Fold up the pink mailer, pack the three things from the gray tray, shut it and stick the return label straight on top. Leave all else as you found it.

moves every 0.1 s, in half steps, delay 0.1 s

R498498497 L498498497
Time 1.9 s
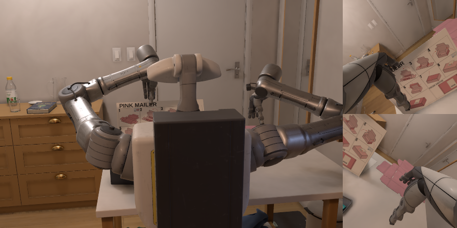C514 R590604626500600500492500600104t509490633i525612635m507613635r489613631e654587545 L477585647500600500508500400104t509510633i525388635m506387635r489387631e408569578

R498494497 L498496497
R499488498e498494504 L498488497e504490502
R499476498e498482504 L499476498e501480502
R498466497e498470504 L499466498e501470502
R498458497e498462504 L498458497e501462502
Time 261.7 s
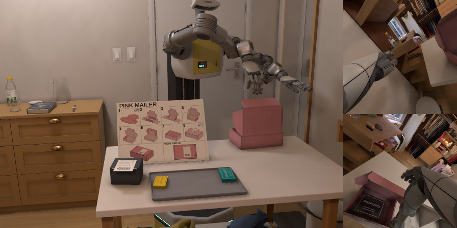C514 R604586699499600500511500401104t508481627i525622630m507622630r488622626e536506673 L675610758517593466458538583040t530396601i529345604m504335611r481344605e664573884

R476504388499510498500
R472510388497510499500
R466514390497508499500
R458522396
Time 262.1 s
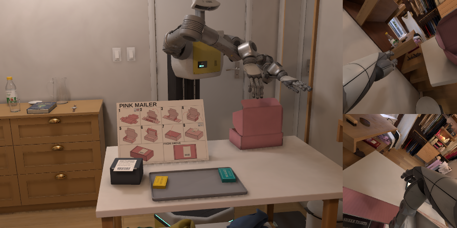C514 R600587676499600500504500400104t508481627i525622630m507622630r488622626e521507668 L675610758517593466458538583040t530396601i529345604m504335611r481344605e664573884

R453530399499502498500
R449534401
R449534401
R449534401
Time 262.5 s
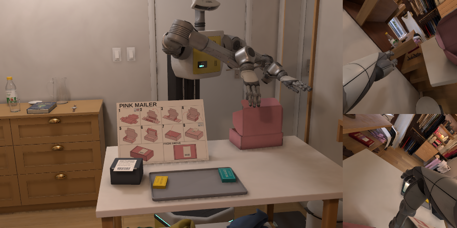C514 R590593652499600500502500400104t508481627i525622630m506622630r488622626e504514664 L675610758517593466458538583040t530396601i529345604m504335611r481344605e664572884

R448536402e452520497
R448538402
R449540404
R449548411
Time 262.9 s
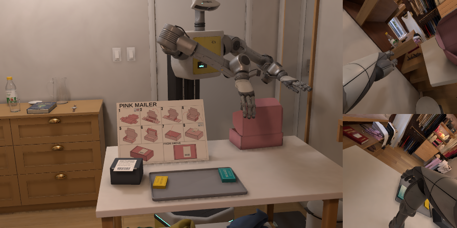C514 R580601631499600500502500400104t508481627i525622630m506622630r488622626e495518664 L675610758517593466458538583040t530396601i529345604m504335611r481344605e664573884

R447554415
R446562421e482540498
R447568427e489540498
R448572431e492544498
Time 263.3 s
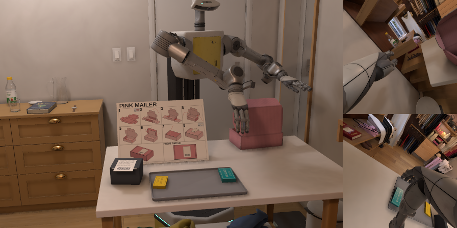C514 R570613613499600501502501400104t508481627i525622630m506622630r488622626e490526663 L675610758517593467458538583040t530396601i529345604m504335611r481344605e664572884

R449574436e497550499
R453576445e503556498
R458576453e506554501
R465568466
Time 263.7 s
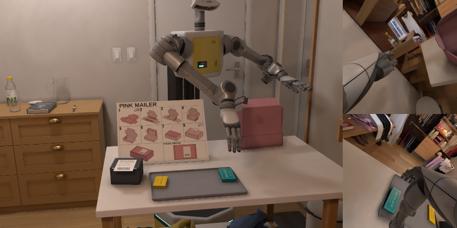C514 R561626601499600501502501400104t508481627i525622630m506622630r488622626e490533663 L675610758517593467458538583040t530396601i529345604m504335611r481344605e664572884

R474554476
R488530489
hold
R499498503
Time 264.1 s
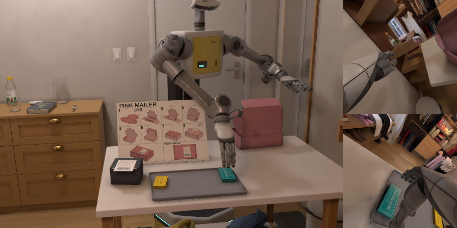C514 R555638595500600500502500400104t508481627i525622630m506622630r488622626e490541664 L675610758517593467458538583040t530396601i529345604m504335611r481344605e664572884

hold
R499500503
hold
R501500502
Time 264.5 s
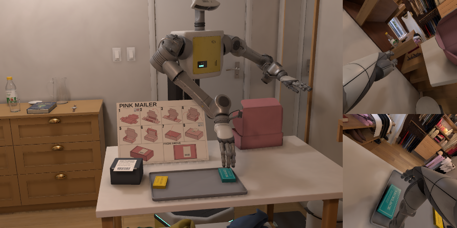C514 R555638596500600500502500400104t508481627i525622630m506622630r488622626e490541664 L675610758517593467458538583040t530396601i529345604m504335611r481344605e664572884

hold
hold
R499498503
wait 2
R498522501
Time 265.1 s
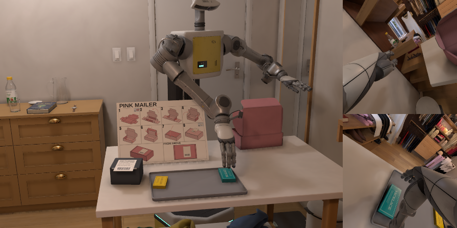C514 R556638596500600500502500400104t508481627i525622630m506622630r488622626e490541664 L675610758517593467458538583040t530396601i529345604m504335611r481344605e664572884

R498546501
R498558501
R498552501e522538504
R499546503
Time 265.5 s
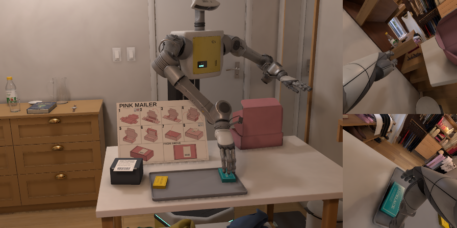C514 R556647595500600500502500400104t508481627i525622630m506622630r488622626e493549664 L675610758517593467458537583040t530396601i529345604m504335611r481344605e664572884

R499534503
R499518503
R497504499
R498500501
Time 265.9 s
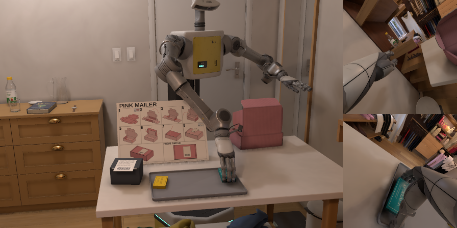C514 R556653596500600500502500400104t508480627i525622630m506622630r488622626e495552665 L675610758517593467458538583040t530396601i529345604m504335611r481344605e664572884

Rt500501501
Rt500502501i500498501m500498501r500499501
Rt501505503i500494503m500495503r500496503
Rt501505503
Rt501505503i500495503m500495503r500495503
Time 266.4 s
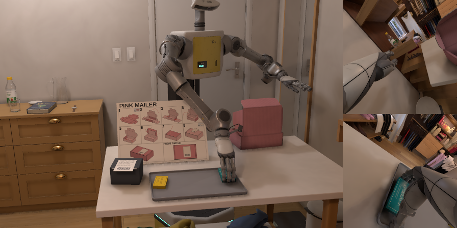C514 R556653596500600500502500400104t508481628i525618631m506619632r489620628e495552665 L675610758517593467458538583040t530396601i529345604m504335611r481344605e664572884

Rt500497499i500501500m500495503r500495503
Rt499493497i500502499m500495502r500495502
Rm500495501r500495501
Rm500495500r500495501
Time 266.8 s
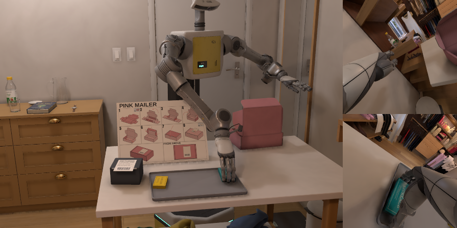C514 R556653595500600500502500400104t507477627i525618632m506613635r489613631e495552665 L675610758517593467458537583040t530396601i529345604m504335611r481344605e664573884

R498500504r500495500
Rt500499499r500494500
Rt500499499m500495501r500495500
Rm500493501r500494500
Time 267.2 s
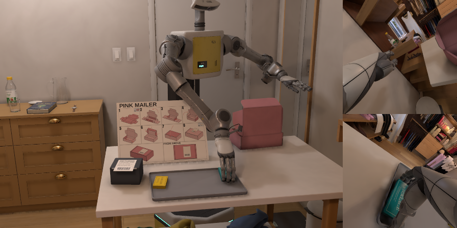C514 R556653596500600500502500400104t507475626i525619631m506610635r489606631e495552665 L675610758517593467458538583040t530396601i529345604m504335611r481344605e664572884

Rr500494500
Rr500494500
Rm500495500r500494500
Rm500495500r500494500
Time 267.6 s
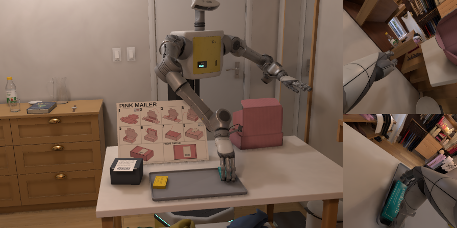C514 R556653595500600499502499400104t507476626i525619631m506607635r489600631e495552665 L675610758517593467458538583040t530396601i529345604m504335611r481344605e664572884

Rm500495500r500499500
Rm500494501
hold
hold
Rm500495500
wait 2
Rm500495500
hold
Rm500495500
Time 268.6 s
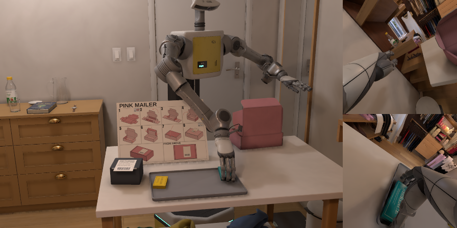C514 R556653595500600499502499400104t507475626i525619631m506601635r489599631e495552665 L675610758517593467458538583040t530396601i529345604m504335611r481344605e664572884

Rm500495501
hold
Rm500495500
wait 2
Rt500504502i500497501m500499500r500505500
Rt500512504i499493502m500497500
Rt499520506i499489503m500494500
Rt499519506i499490503m500492500r500500501
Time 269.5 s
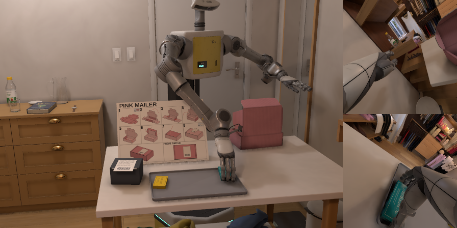C514 R556653596500600500502500400104t507479628i525614633m506601635r489604631e495552665 L675610758517593467458538583040t530396601i529345604m504335611r481344605e664572884

Rt499520504i500489504m500483499r500496501
Rt499519504i500490504m500479499
Rt499519503m500478498
Rt498518503
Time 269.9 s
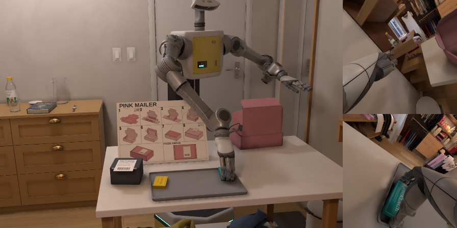C514 R556653596500600501502501400104t508484630i524606637m507603635r489604632e495552665 L675610758517593466458538583040t530396601i529345604m504335611r481344605e664573884

R499502498t498518503
R499490498t498518503m500480499
R499476498t497518502
R499462498t497517502
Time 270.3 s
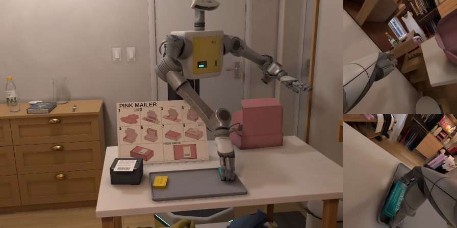C514 R556652596500600501502501400104t508485631i525606637m507603636r489604632e494551665 L675610758517593467458537583040t530396601i529345604m504335611r481344605e664573884

R497454499t497517502i499491502m500479498
R498452504t497516502
R497456502t496516502e497468495
R498472501t496516502
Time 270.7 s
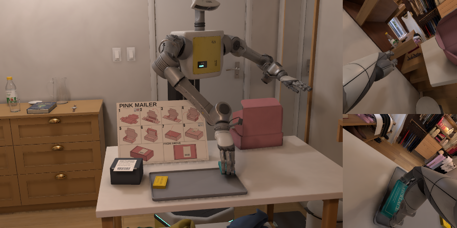C514 R556644596500600500502500400104t508485631i525607637m507604636r489604632e492546664 L675610758517593467458538583040t530396601i529345604m504335611r481344605e664572884

Rt496515502m500478498
Rt496515502
Rt495515502r501496500
R499496503t495515501
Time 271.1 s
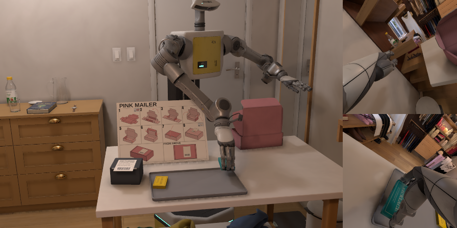C514 R556641595500600500502500400104t508484631i525606637m507603636r489603632e491543664 L675610758517593467458537583040t530396601i529345604m504335611r481344605e664572884

Rt495515501r500496500
R508482512t495515501r500495501
R520458530t495515501
R536434548t495515502
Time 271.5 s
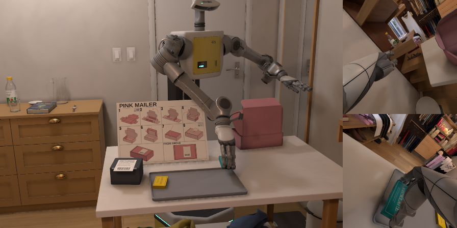C514 R558637598500600500502500400104t508484630i525606637m507603636r489603632e490541663 L675610758517593467458537583040t530396601i529345604m504335611r481344605e664572884

R544420560t495515502r500496500e507446495
R547414562t495515502
R549412564t495515502
R548416566t495515502r500496500
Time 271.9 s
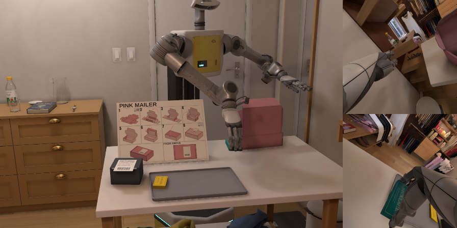C514 R566623609500600499502499400104t508484630i525605637m507603636r489603632e490532663 L675610758517593467458538583040t530396601i529345604m504335611r481344605e664572884

R549414568t495515502
R550422573t495515502r500495501e527456501
R551430581501498502500t495515502e533456502
R552442590501496502500t495515501e533464502
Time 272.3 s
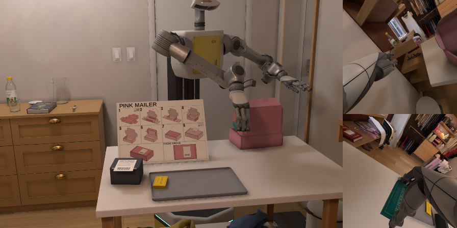C514 R576607623501600499502499400104t508484630i525605637m507602636r489603632e492523663 L675610758517593467458537583040t530396601i529345604m504335611r481344605e664572884

R551450596503494501500t495516501r500496500e540472502
R550458597503494501500t495515501e543474502
R549462600501494502500t495515502
R550464601501494502500t495515502
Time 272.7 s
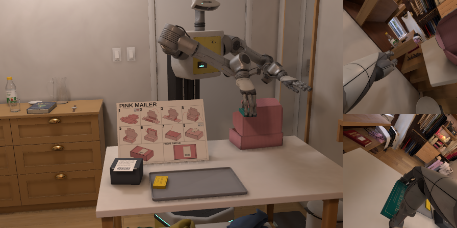C514 R587597642501600499506499400104t508484630i525605637m507602636r489603632e499516664 L675610758517593467458537583040t530396601i529345604m504335611r481344605e664572884

R550464601501494502500t495515502
R550464601501494502500t495516502r500495501e566478508
R547468604503492501500t495516502e566476511
R542472607503486501500t495516502e565482514
